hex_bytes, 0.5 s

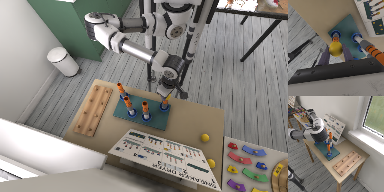R 79 599 288, 0 100 0, -66 0 -75, 38. Base. Camera 815, -5 90 43, 100 6 0

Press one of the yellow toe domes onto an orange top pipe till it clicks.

80A8008167F98088006F6800800800
